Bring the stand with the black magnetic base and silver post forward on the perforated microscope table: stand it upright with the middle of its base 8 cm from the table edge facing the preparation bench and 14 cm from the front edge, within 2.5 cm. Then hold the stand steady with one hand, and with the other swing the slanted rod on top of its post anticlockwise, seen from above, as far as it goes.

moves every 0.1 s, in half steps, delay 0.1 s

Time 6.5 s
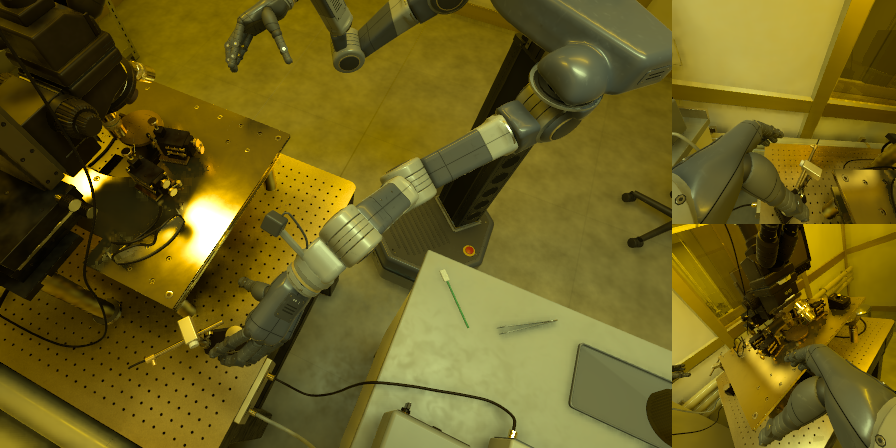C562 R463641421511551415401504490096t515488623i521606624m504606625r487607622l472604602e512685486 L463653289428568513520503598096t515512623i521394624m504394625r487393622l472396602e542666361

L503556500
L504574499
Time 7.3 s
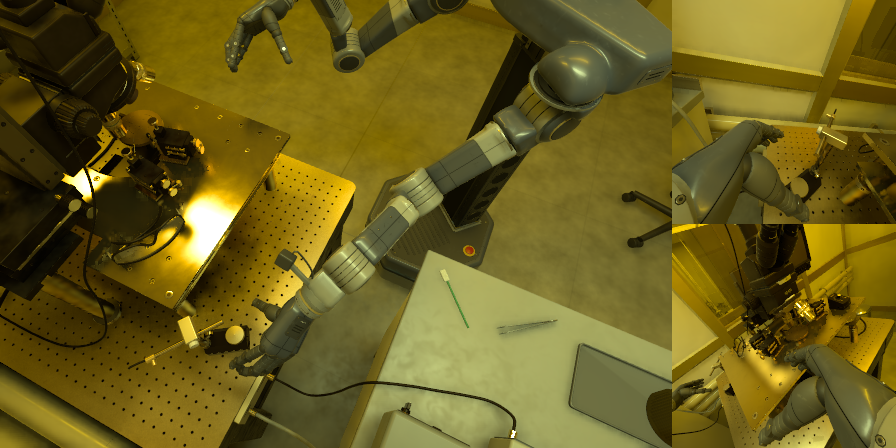C562 R463641420511551415401504490096t515488623i521606624m504606625r487607622l472604602e512685486 L464686288428568513520503598096t515512623i521394624m504394625r487393622l472396602e550683366

L504554499
L504530499
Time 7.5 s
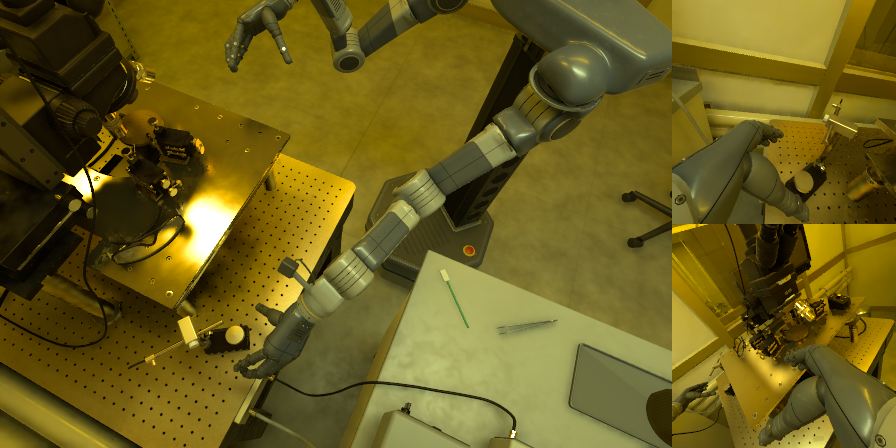C562 R463641420511551415401504490096t515488623i521606624m504606625r487607622l472604602e512685486 L464692288428568513520503598096t515512623i521394624m504394625r487393622l472396602e552685366

hold
hold
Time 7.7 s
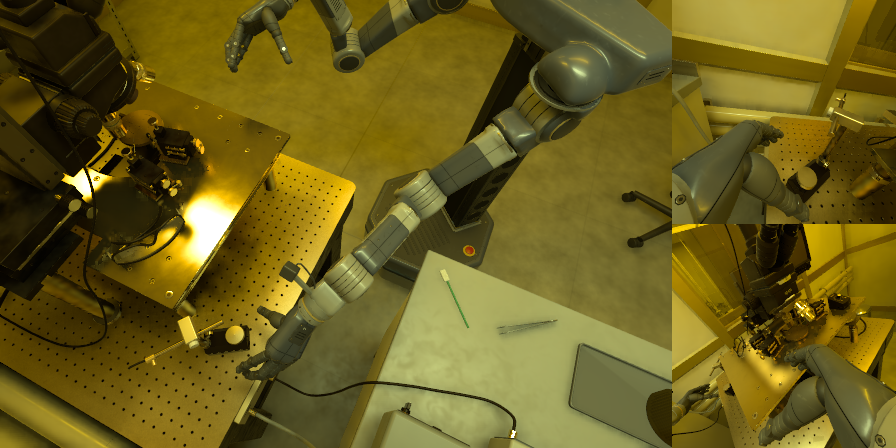C562 R463641420511551415401504490096t515488623i521606624m504606625r487607622l472604602e512685486 L464694288428568513520503598096t515512623i521394624m504394625r487393622l472396602e553686366

L502498503
hold
L501498502
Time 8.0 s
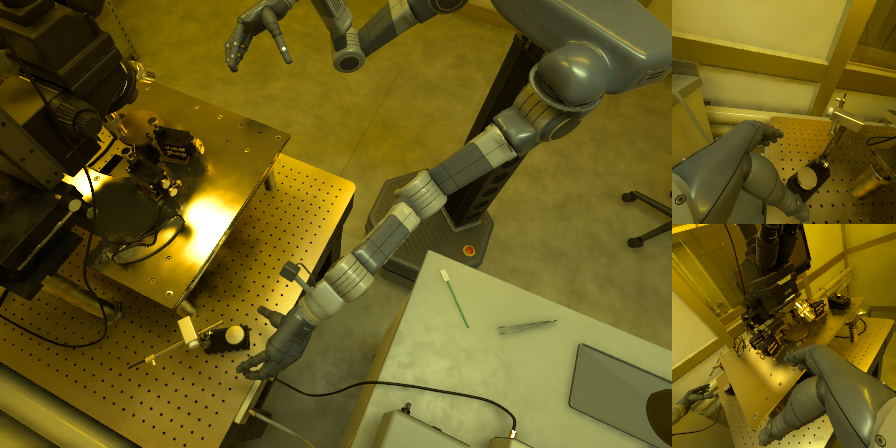C562 R463641420511551415401504490096t515488623i521606624m504606625r487607622l472604602e512685486 L464694288428568513520503598096t515512623i521394624m504394625r487393622l472396602e553686367

Re493500497 Le494502502
R503496500e486504498 L503496500e490510500
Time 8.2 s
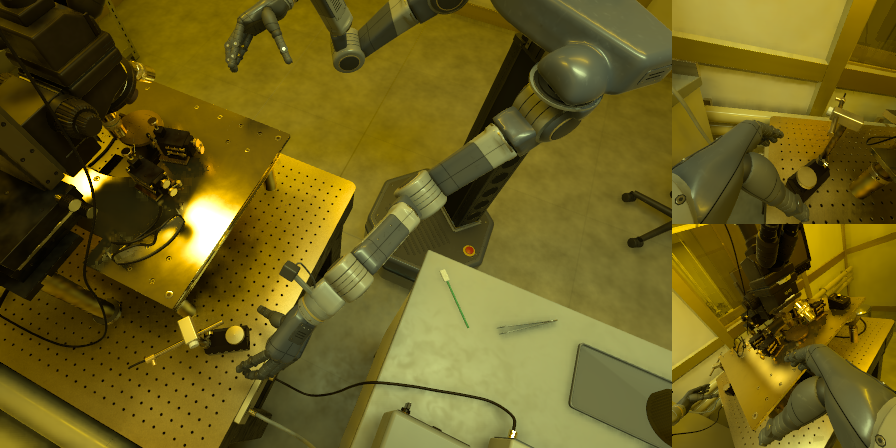C562 R463641421511552415401504490096t515488623i521606624m504606625r487607622l472604602e512685485 L464694288428568513520503598096t515512623i521394624m504394625r487393622l472396602e552686367

Re482504498 L501496502e490516497
R501496502e480504497 Le491518494
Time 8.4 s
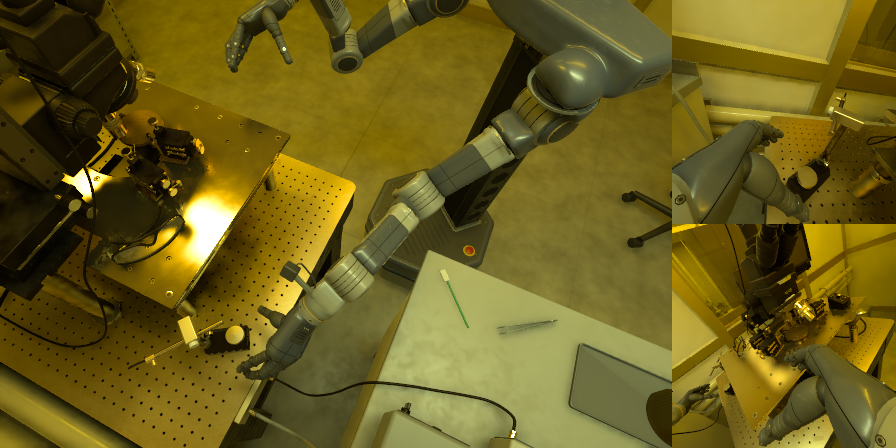C562 R463641420511551415401505490096t515488623i521606624m504606625r487607622l472604602e510686485 L464694288428568513520503598096t515512623i521394624m504394625r487393622l472396602e551688367

Re480506497 Le489520495
Re480506497 L503498500e489520495
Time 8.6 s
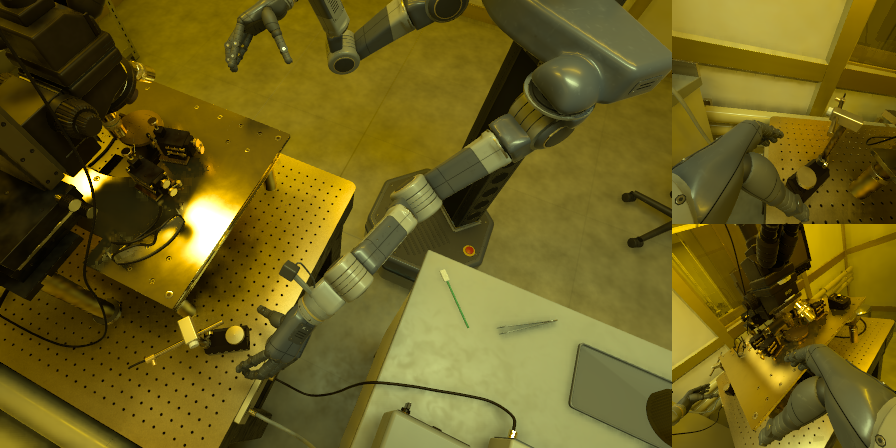C562 R463641421511552415401505490096t515488623i521606624m504606625r487607622l472604602e508686485 L464694288428568512520503598096t515512623i521394624m504394625r487393622l472396602e550690366

R503498500e485506496 Le492518496
R503500500e490504497 Le495512496
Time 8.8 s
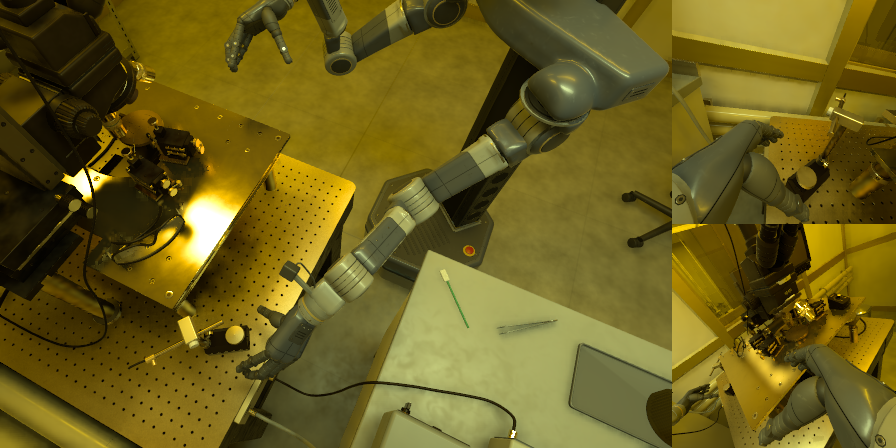C562 R463641420511551415401505490096t515488623i521606624m504606625r487607622l472604602e506687485 L464694288428568513520503598096t515512623i521394624m504394625r487393622l472396602e549692366

Re494504499 L503498500
hold
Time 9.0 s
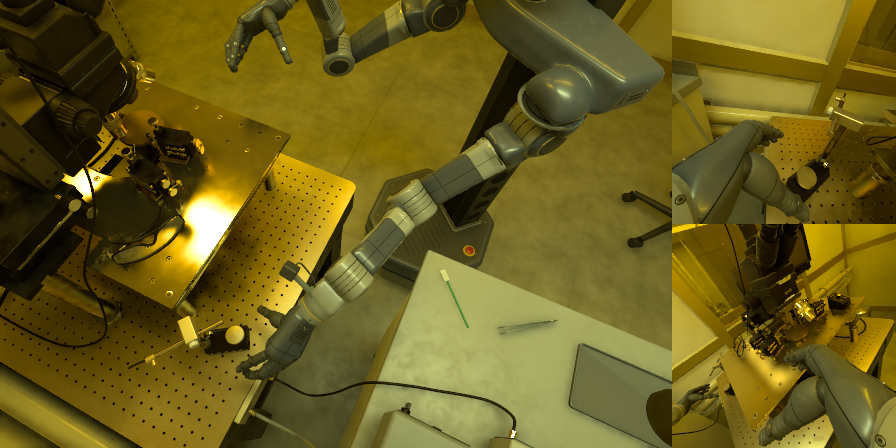C562 R463641420511551415401505490096t515488623i521606624m504606625r487607622l472604602e505687485 L464693288428568513520503598096t515512623i521394624m504394625r487393622l472396602e549693365

hold
hold
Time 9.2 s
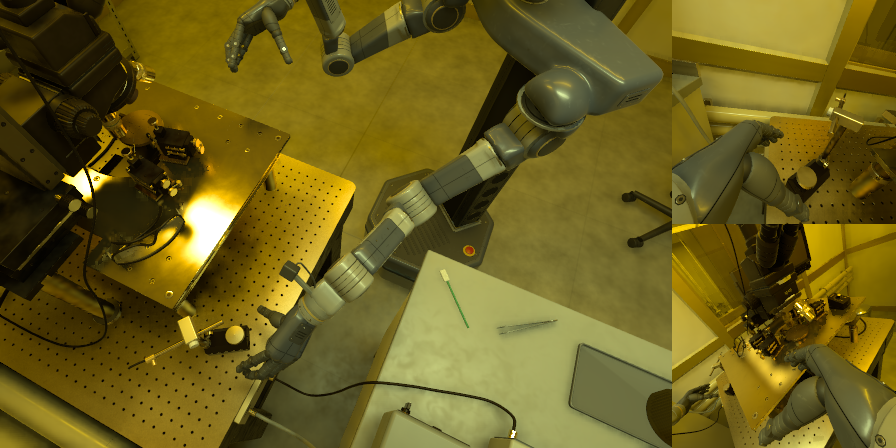C562 R463641420511551415401505490096t515488623i521606624m504606625r487607622l472604602e505687485 L464693288428568513520503598096t515512623i521394624m504394625r487393622l472396602e549693365

hold
L472522505496498491500t500497501i500503501m500503500r500503500l500502501
L441544510492498481500t500489501i500511501m500512500r500512500l500509504
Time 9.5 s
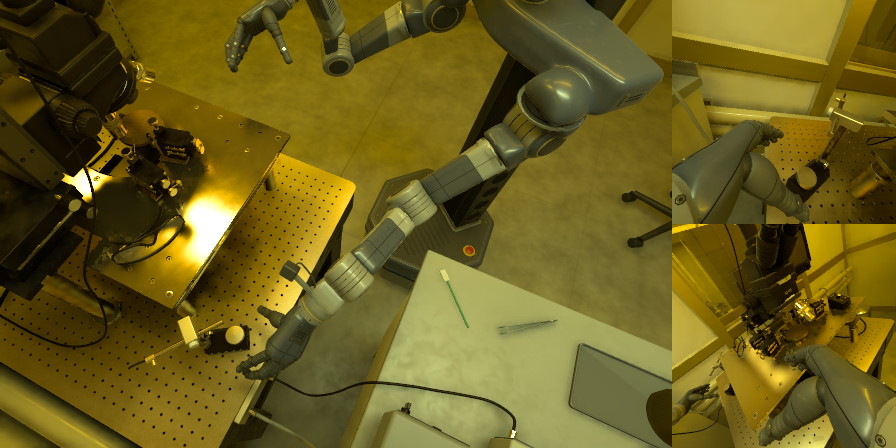C562 R463641420511551415401504490096t515488623i521606624m504606625r487607622l472604602e505687485 L464694288428569512520503598096t515512623i521394624m504394625r487393622l472396602e548692365

L426556513491500480500t500489501i500511501m500512500r500512500
L428558512492500481500t500489502i500504501m500503500r500506500l500504502
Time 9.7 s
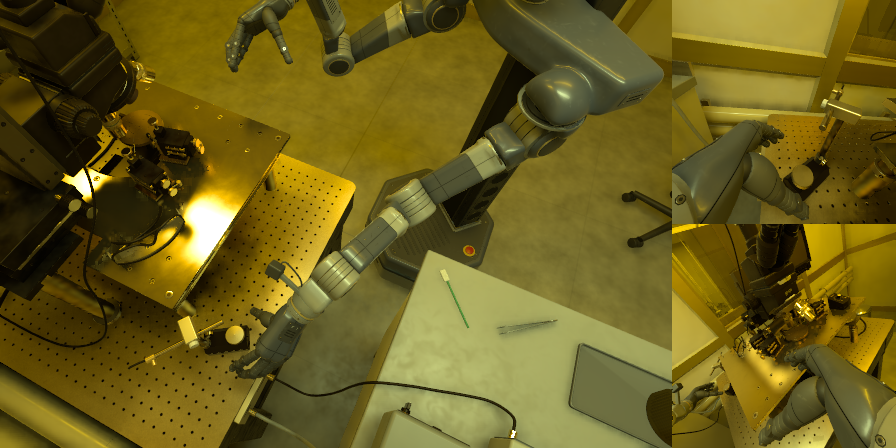C562 R463641420511551415401504490096t515488623i521606624m504606625r487607622l472604602e505687485 L456700289434575509520505598088t515505625i521402626m504401625r488401622l472401605e546689364

L442558511495500489500t500499500i500501500m500502500r500502500l500502501
L457554508t500490501i500506500m500503500
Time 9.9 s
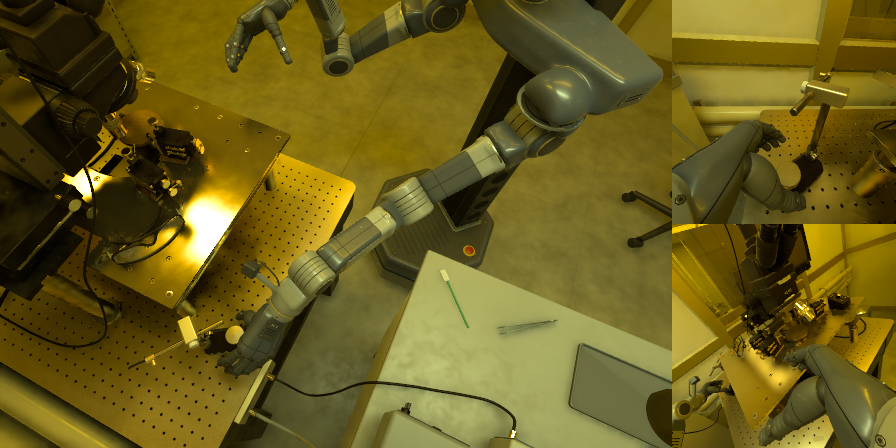C562 R463641420511551415401505490096t515488623i521606624m504606625r487607622l472604602e505687485 L448707291439579508521506598081t515500625i521404626m504403625r488404622l472403606e544684362

L471546504t501475499i500515500m500509500
L481530504t500502499i500499499m500501500
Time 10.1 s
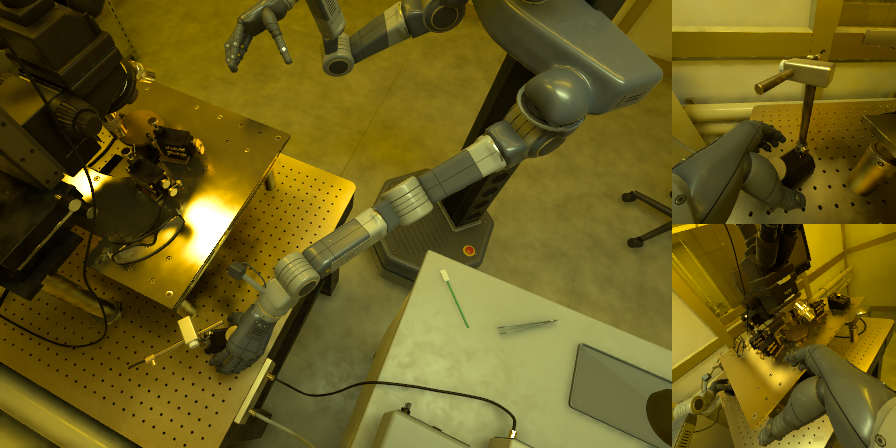C562 R463641420511551415401504490096t515488623i521606624m504606625r487607622l472604602e505687485 L444713291440579507521507598073t515495626i521409626m504406625r488405622l472405607e544682360

L492516503
Lt499517498
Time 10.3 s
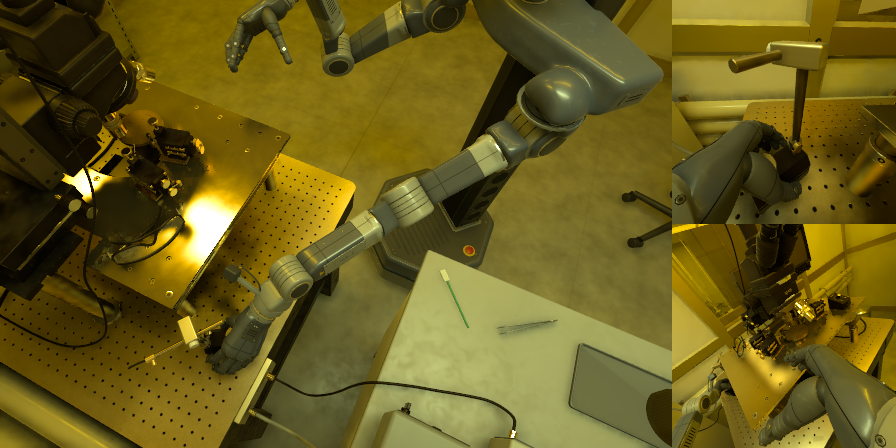C562 R463641421511551415401504490096t515488623i521606624m504606625r487607622l472604602e505687485 L442715291439579507520508598066t516490625i521411626m504408625r488405621l472405607e543680359

L502510503502500499500t500507499i500498500
Lt500501500r498501501
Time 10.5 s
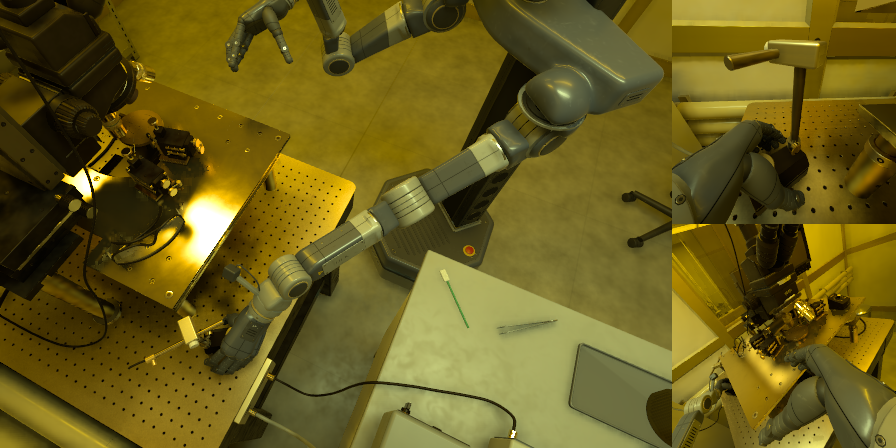C562 R463641421511551415401504490096t515488623i521606624m504606625r487607622l472604602e505687485 L442715291439579506520508598079t515501624i521406625m504406625r489405621l472405607e543680359

hold
L502508503t500494500i500505500m500504500r498505501l501511503
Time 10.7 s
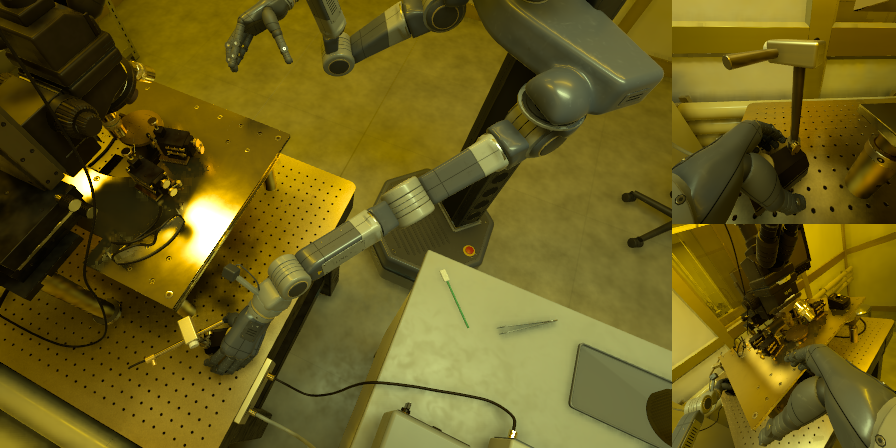C562 R463641421511551415401504490096t515488623i521606624m504606625r487607622l472604602e505687485 L442715291439579505520509598080t515501624i521406625m504406625r489405621l472405607e543680359

L502502503m500505500r499505500l501513503
L504498502t500495500i500505500m500505500
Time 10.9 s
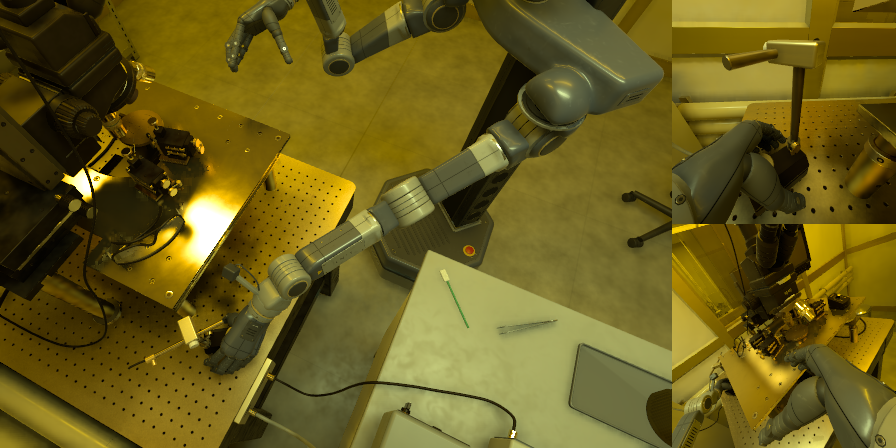C562 R463641421511551415401504490096t515488623i521606624m504606625r487607622l472604602e505687485 L442715291439579505520509598074t515498624i521409625m504408625r488405622l472411608e543680359

L502496503t500494500i500505500m500505500r499505500l500505500
Lt500494500i500505500m500505500r499506500l500504500
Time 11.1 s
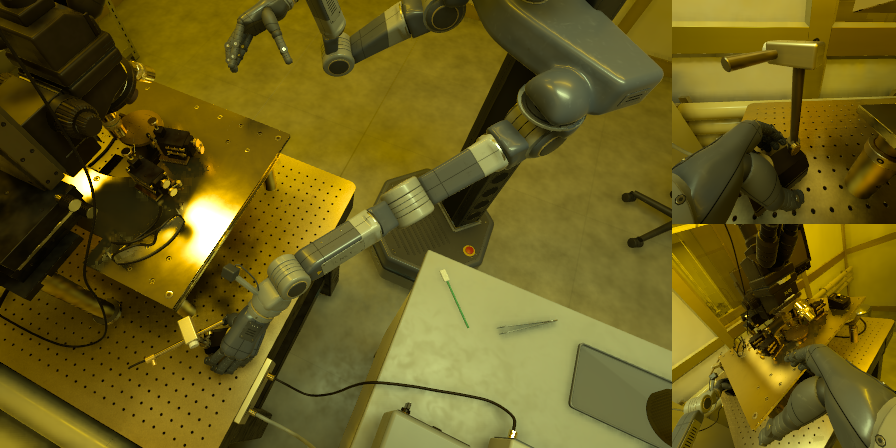C562 R463641420511551415401505490096t515488623i521606624m504606625r487607622l472604602e505687485 L441715291440579506520508598069t515495624i521412625m504411625r488408621l473417610e543680359

L504498502i500505500m500505500l500504500
Lt500495500i500505500m500505500r500506500l500504500
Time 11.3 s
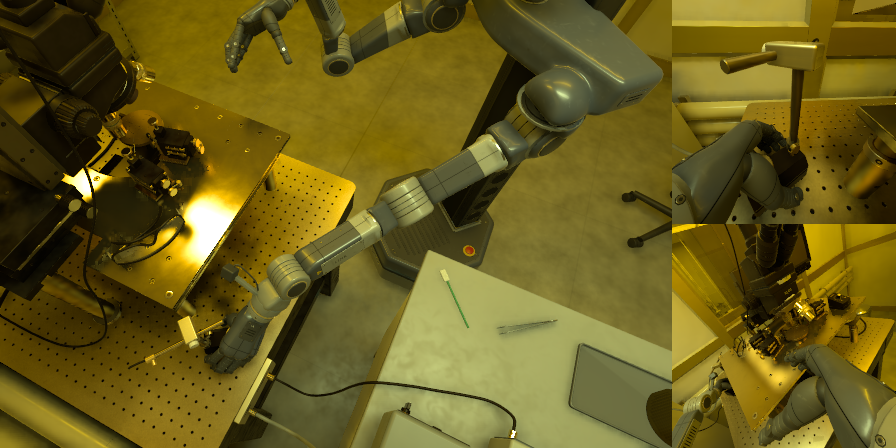C562 R463641420511551415401505490096t515488623i521606624m504606625r487607622l472604602e505687485 L441714291440579507520507598061t515491624i521415625m504415625r488411621l473420609e543680359

Lt500495500i500505500m500505500r500505500l500504500
Lt500495500i500499500m500505500r500505500l500504500
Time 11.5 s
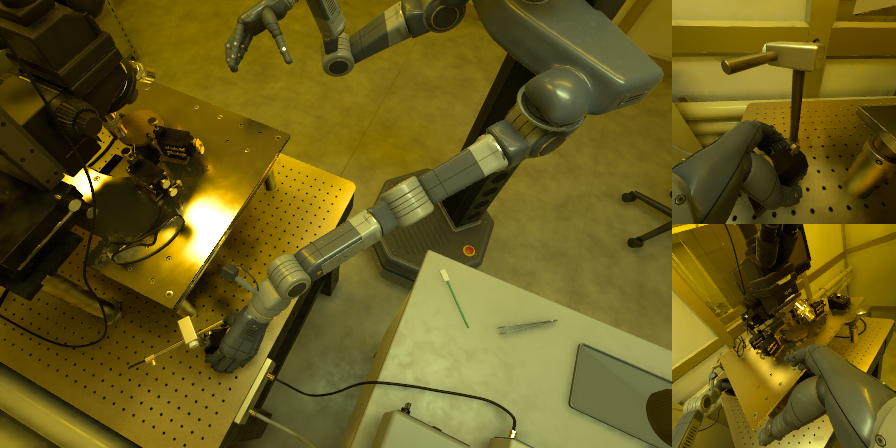C562 R463641421511551415401504490096t515488623i521606624m504606625r487607622l472604602e505687485 L441714291440579507520507598056t515489624i521417625m504418625r488413621l473423609e543680358

Lt500496500i500499500m500505500r499505500l500504500
Lt500501500m500505500r499505500l500504500
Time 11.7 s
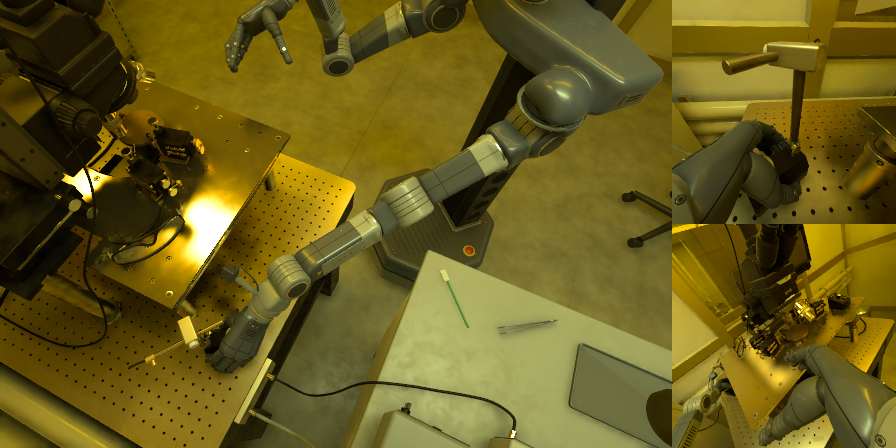C562 R463641420511551415401504490096t515488623i521606624m504606625r487607622l472604602e505687485 L441714291440579507520507598053t515486624i521417625m504421625r488415621l473425609e543680358

Rr500499500 Lm500505500r499505500l500504500
Ri501500500m501500500r500480501l501492504 Lt500497500i500502500m500501500r500507501l500496500
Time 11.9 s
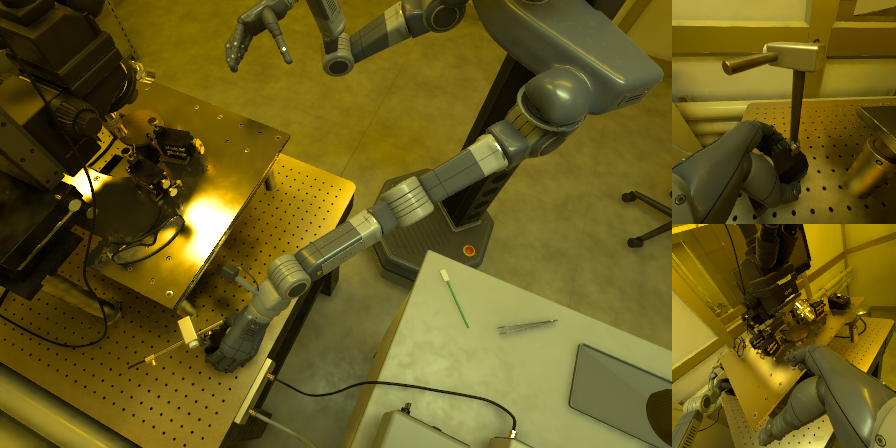C562 R463641421511551415401504490096t515488623i521606624m504606625r487607622l472604602e505687485 L441714291440579507520507598052t515487624i521416625m504423626r488418621l473428609e543680358

Ri502500500m502500500r501448487l503463506 Lt500495500
Ri502500500r502438457l507439486 Lt500494500i500503500m500501499r500506500
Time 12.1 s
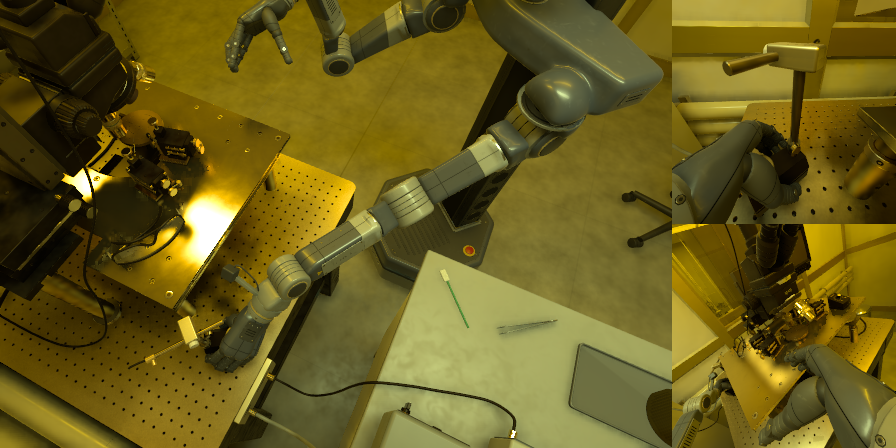C562 R463641420511551415401504490096t515488623i522605624m504606625r487594623l472599605e505687485 L442714291440579507520507598052t515487624i521417625m504423626r488420622l472426609e543680358

Rr502459447l506447460 Lm500502499l500499500
Rr502486461l505474456 Li500503500m500503499r499503500
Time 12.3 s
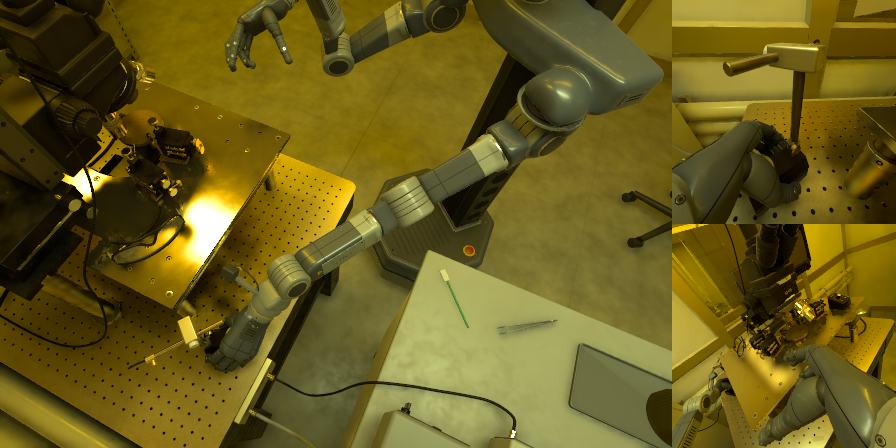C562 R463641421511551415401504490096t515488623i523605624m506606625r489545594l476551600e505687485 L442714291440579506520508598051t515485624i521417625m504423625r488423622l472423609e543680359

Rr501498487
Rr500500498 Lr499501500
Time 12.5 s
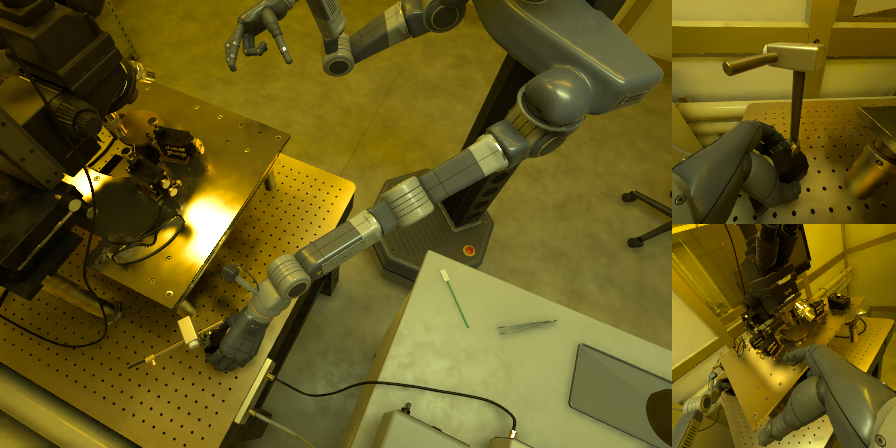C562 R463641421511551415401504490096t515488623i523606624m506606625r490540569l479538567e505687485 L442714291440579506520508598050t515485625i521417625m504423625r488423622l472423609e543680358

Rr500500498 Lt500489498i500506499m500504499
Rr500501497l500500498 Lt502472494i500515498m500509498
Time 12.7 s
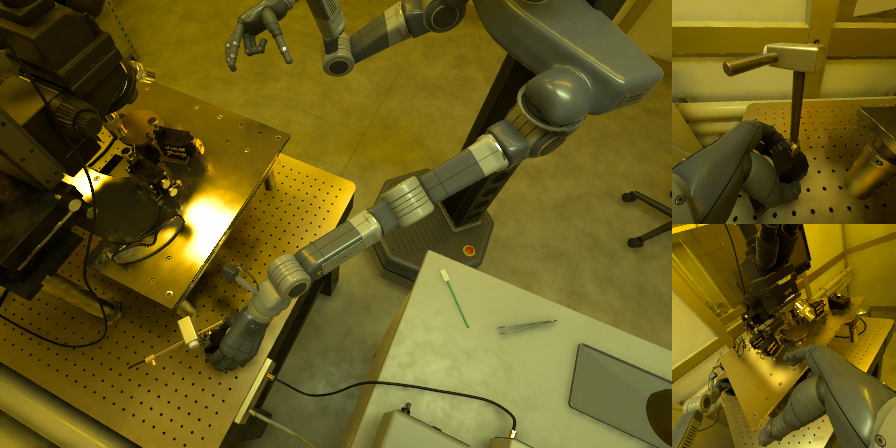C562 R463641421511551415401504490096t515488623i523606624m506606625r490540569l479539563e505687485 L441714291440579506520508598050t515485624i521418625m504423625r488423622l472423609e543680358

Rr500500498 Lt504459487i500522497m500513497
Rr500500499l500500498 Lt504458486i500523496r499502500
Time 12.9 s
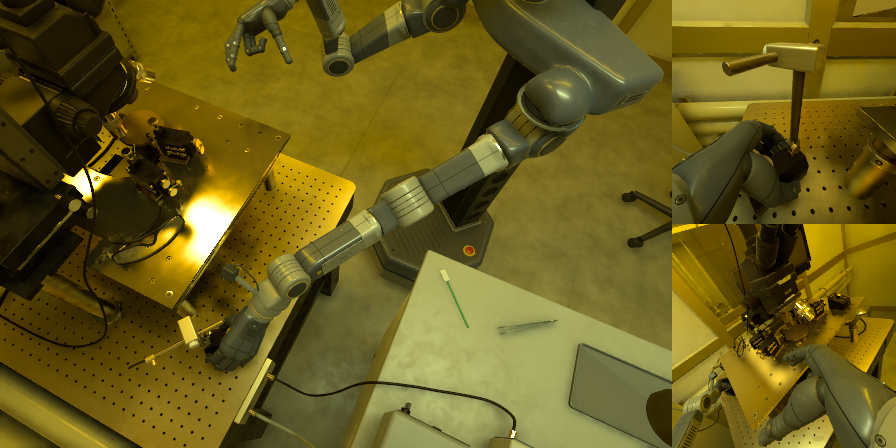C562 R463641421511551415401504490096t515488623i523606624m506606625r490540567l479539562e505687485 L441714291440579506520508598047t516483624i521418625m504424625r488423621l472423609e543680359

Rr500500499l500500498 Lt503458485i500525495m501515496r499504500l500502500
Lr499505500
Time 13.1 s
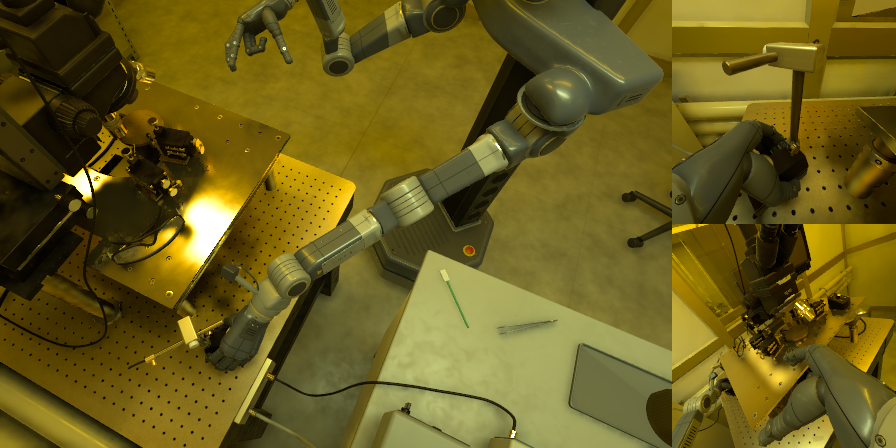C562 R463641421511551415401504490096t515488623i523606624m506606625r490540566l479539560e505687485 L442714291440579506520508598046t516482624i521418625m504424625r488423621l472425609e543680359

hold
L502500503
L505502514
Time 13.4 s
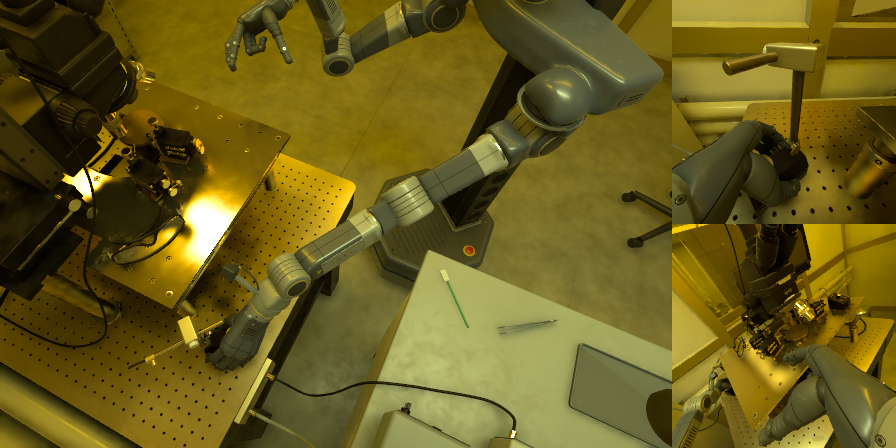C562 R463641421511551415401504490096t515488623i523606624m506606625r490540566l479539560e505687485 L442714291440580506520508598046t516482624i521418625m504423625r488424621l472425609e543680359

L507502524
L511502536
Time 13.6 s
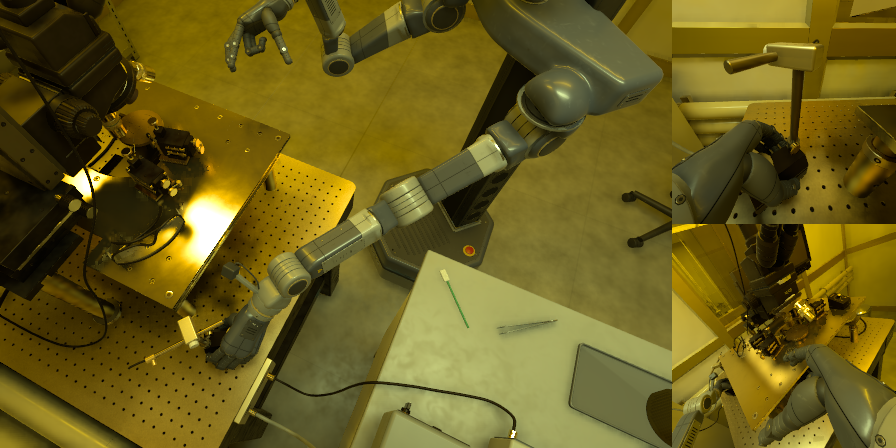C562 R463641420511552415401505490096t515488623i523606624m506606625r490540566l479539560e505687484 L442714292439579505519508598046t516479624i521416625m504421626r488424622l472425609e544682361

L515502548t502463486i499530494m501520494
L516500557t503464486i499530496m500519496r500506499
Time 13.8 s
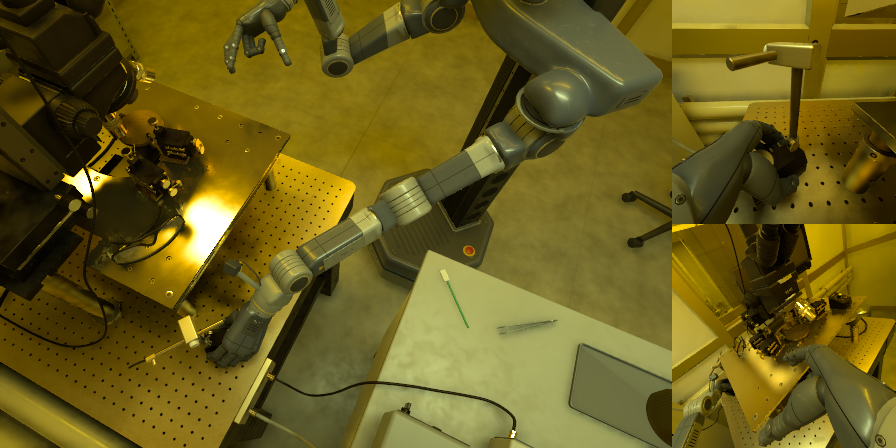C562 R463641419511552415401505489096t515488623i523606624m506606625r490540566l479539560e505687484 L443714294439579505519509598046t516476624i521413625m504417626r488421622l472425609e544686364

R506496508 L517502559
R501500504 L517502552502504499500t505464485i499527496r500506499
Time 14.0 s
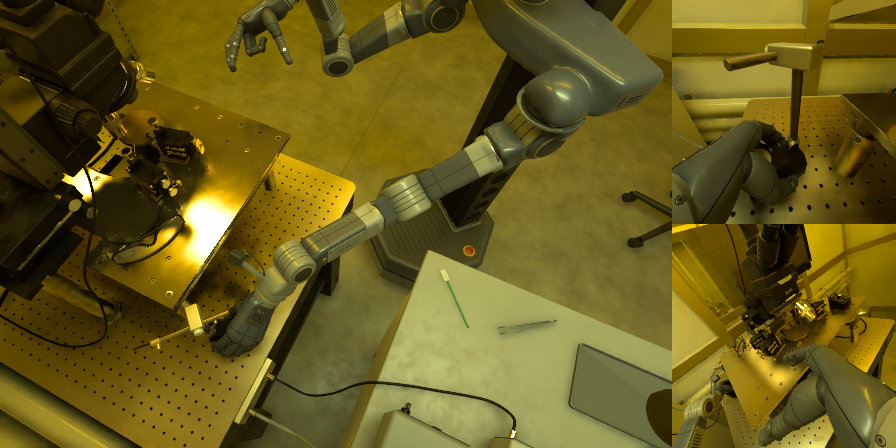C562 R464641421511551415401504490096t515488623i523606624m506606625r490540566l479539560e505687485 L445714301440579506520508598045t515477624i521414626m504418626r488422622l472425609e545690368

L519502545502506499500
L529502548503514500500
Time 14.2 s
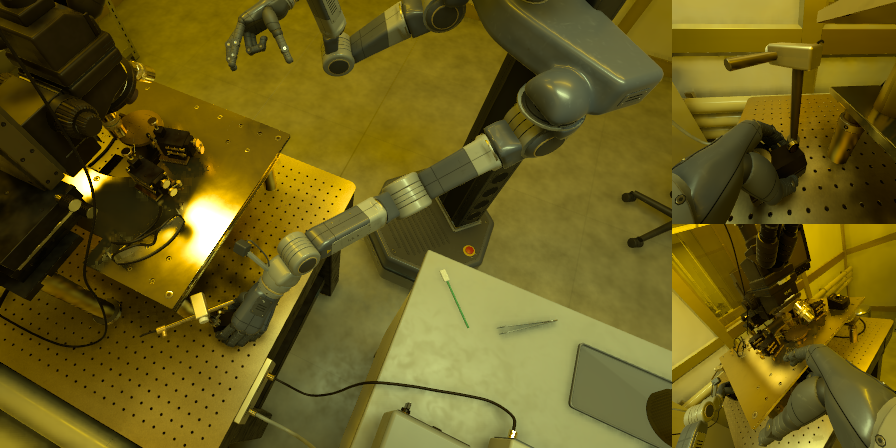C562 R463641421511551415401505490096t515488623i523606624m506606625r490540566l479539560e505687485 L446714305440580507522508597045t516476624i521414626m503418627r488422622l472425609e547694372

R503498500 L540502553503518500500
L545502554503520498500
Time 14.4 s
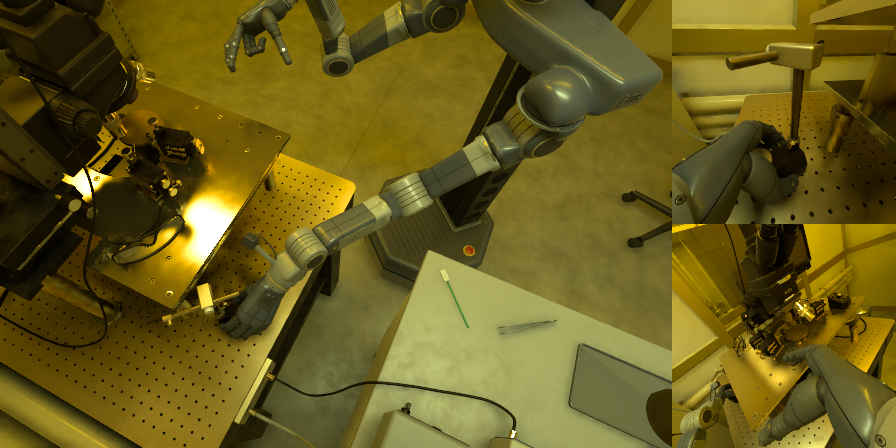C562 R463641420511551415401505490096t515488623i523606624m506606625r490540566l479539560e505687485 L450714311440579511529509595045t516476624i521414625m503418627r488422622l472425609e550699375

L544502552503518498500
L538502547
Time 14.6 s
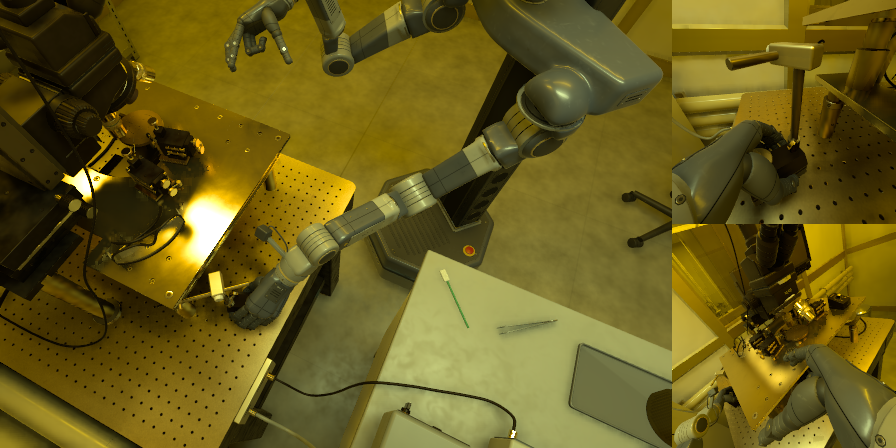C562 R463641421511551415401505490096t515488623i523606624m506606625r490540566l479539560e505687485 L454714316441580515535508593045t516476624i521414626m503418627r488422622l472425609e554703377

R501498502 L531502544
L528502546503496498500t502466486i500529495r500506499l500502500
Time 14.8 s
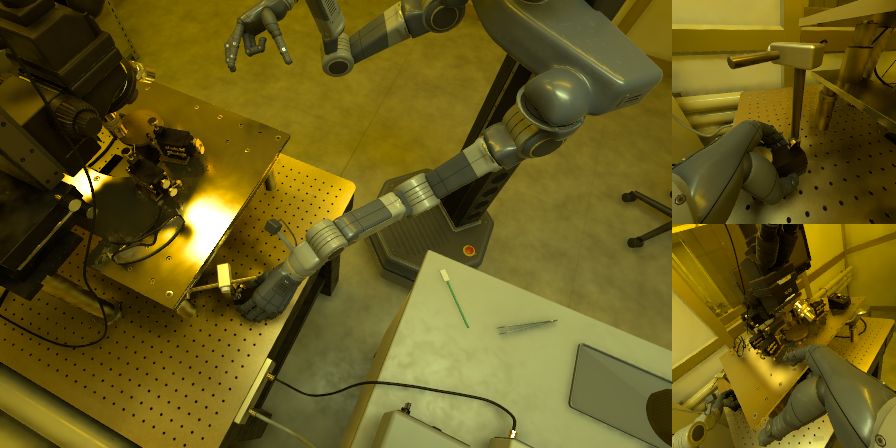C562 R463641420511552415401505489096t515488623i523606624m506606625r490540566l479539560e505687484 L457714320441579516536508593044t517475623i521414626m503417627r488421622l472425609e557706380

L524502542502492499500
L523502540503492500500
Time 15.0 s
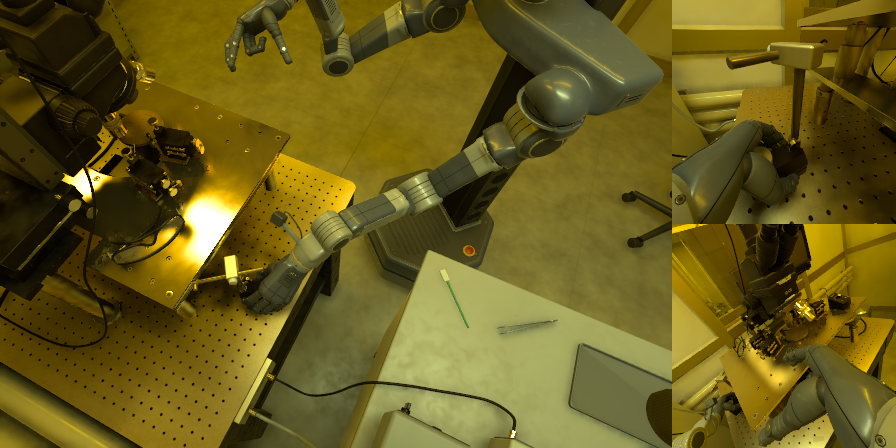C562 R463641421511551415401504490096t515488623i523606624m506606625r490540566l479539560e505687485 L460714324441580514534509594044t517475623i521414625m503418627r488421622l472425609e559708382

L523502540504494499500
L524502542503492498500
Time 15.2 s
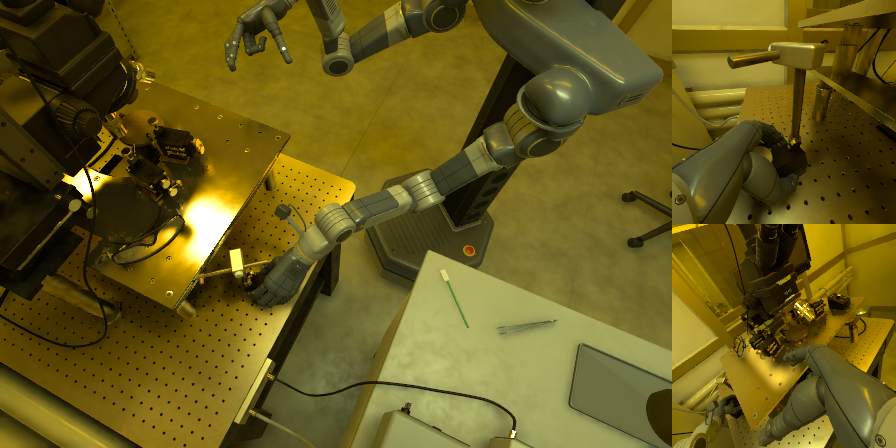C562 R463641421511551415401505490096t515488623i523606624m506606625r490540566l479539560e505687485 L462714327441579513531508595044t516475623i521414625m503418627r488421622l472425609e561710385

L527502545502492499500
L533502550502492499500
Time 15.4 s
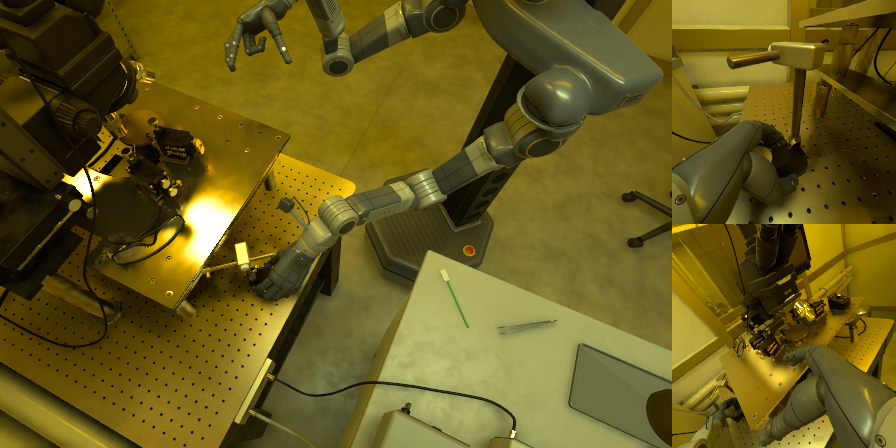C562 R463641421511551415401505490096t515488623i523606624m506606625r490540566l479539560e505687485 L464714331440579511528508596044t516475623i522414625m503418627r488421621l472425609e564711387

L538502554502492499500
L538502554t504465486
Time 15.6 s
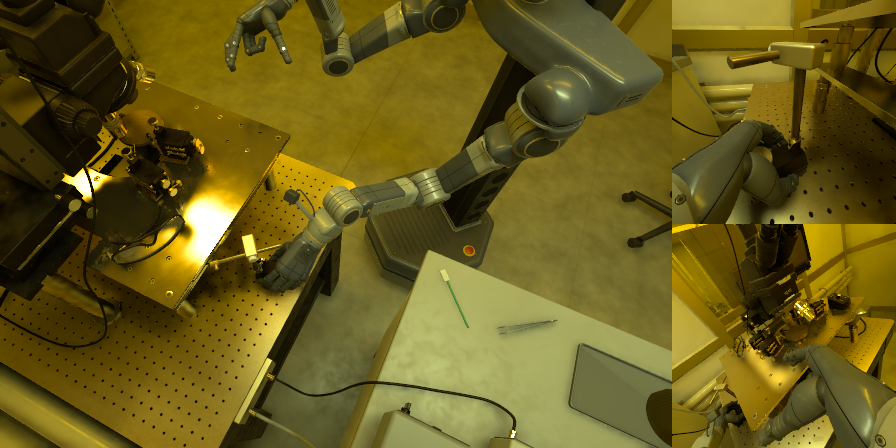C562 R463641421511551415401505490096t515488623i523606624m506606625r490540566l479539560e505687485 L468714336440580509526508596044t517475623i522414625m503418627r488421621l472425609e568714390

L535502553503496500500
L530502553t502466486m501520494r499506499
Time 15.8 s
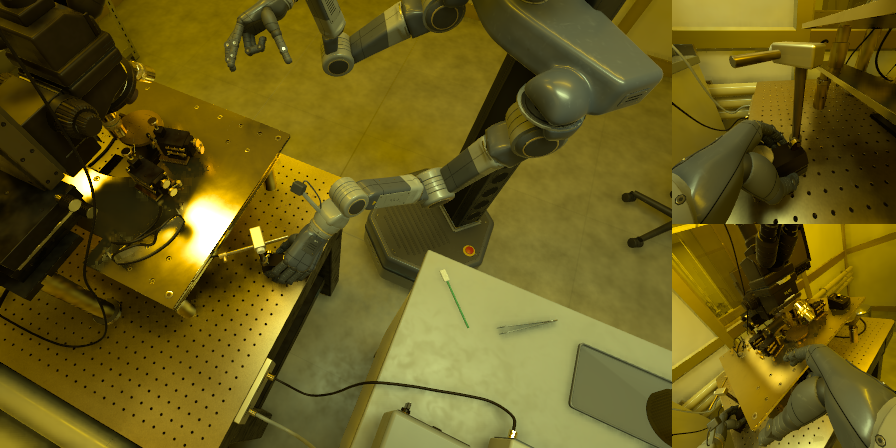C562 R462641420511552415401505490096t515488623i523606624m506606625r490540566l479539560e505687485 L471715339439579508524509597044t518473623i522412625m504415627r489418621l472423609e571716391

R508496504 L530500560r499506500l500502500
L529500565505500497500t501470487r499506500l500503500
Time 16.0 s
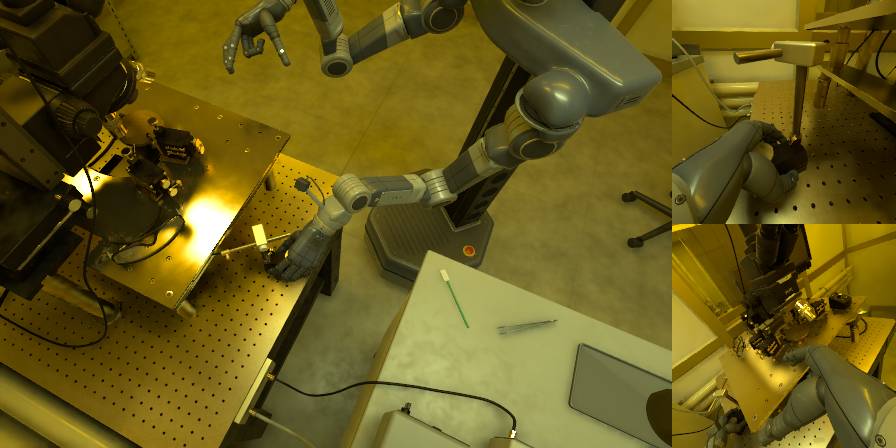C562 R462641419512552415401505489096t515488623i523606624m506606625r490540566l479539560e505687484 L472715342439579507523510597044t519469623i523409625m504412627r489415622l473420609e574717392

L528498571505498497500r499506500l500503500
L527498576t500475488r499505500l500505501
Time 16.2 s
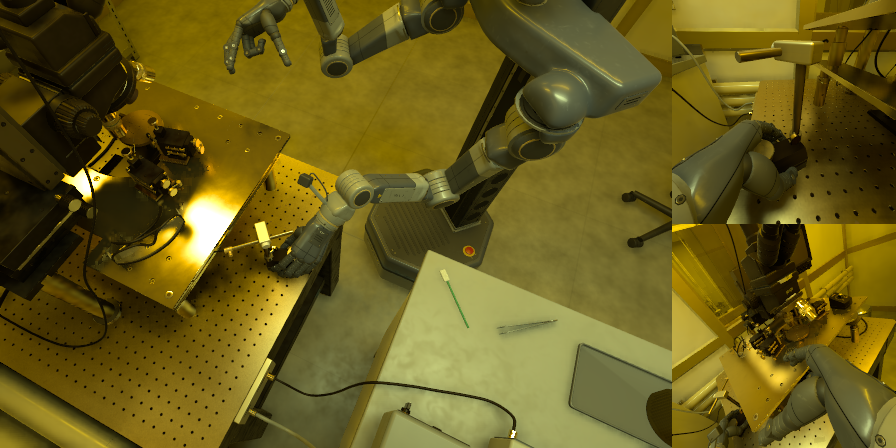C562 R463641419511552415401505490096t515488623i523606624m506606625r490540566l479539560e505687484 L474715344439579506522510597044t520465622i523405625m505408627r489411622l473415608e576718393

L505492507498500501500t499477489r499505500l500506501
L500492500r499505500l500507501
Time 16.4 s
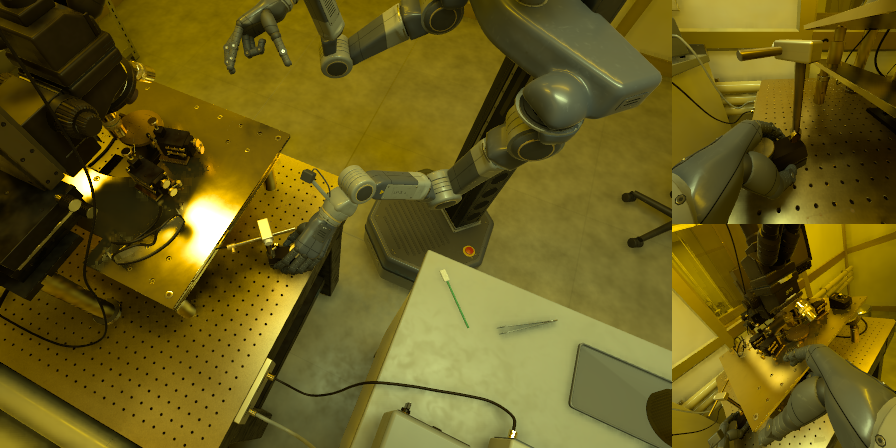C562 R463641420511552415401504489096t515488623i523606624m506606625r490540566l479539560e505687485 L475715345439579506524510597044t520468622i522408625m504411627r488413622l472418609e576718393

L502494506t500473487i499533496m501525495r499506500
R498502494 L500496510t500472488i499533496m501524495r500506499l500502500
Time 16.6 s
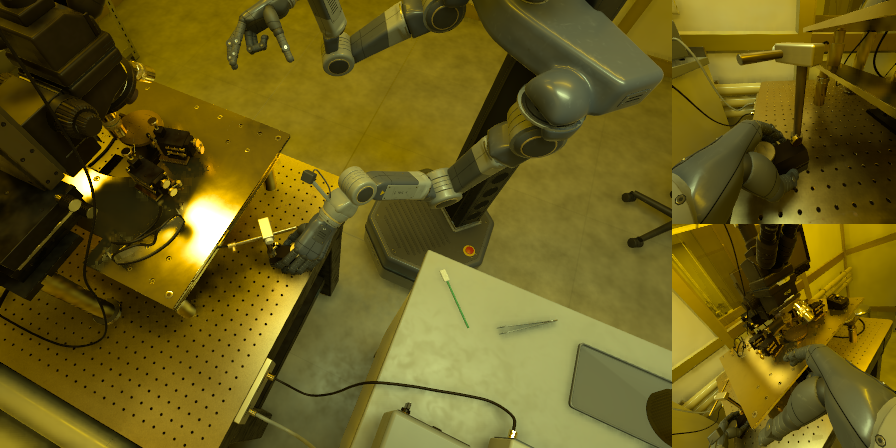C562 R463641422511551415401504490096t515488623i523606624m506606625r490540566l479539560e505687485 L475714345439579505523511597044t520470623i521410625m504413627r488415622l473420609e576718393

R501500494 Ll500503500
R500498497 L500496507
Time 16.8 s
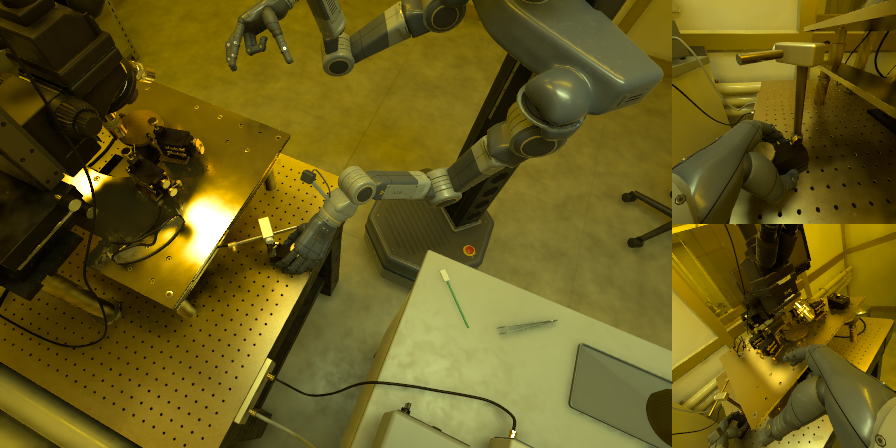C562 R463641420511552415401505489096t515488623i523606624m506606625r490540566l479539560e505687485 L475714344439579505522510597044t520471623i521411625m504415627r488417621l473420609e576718393

L499496506t500470487i499531496r500504500l500503500
hold
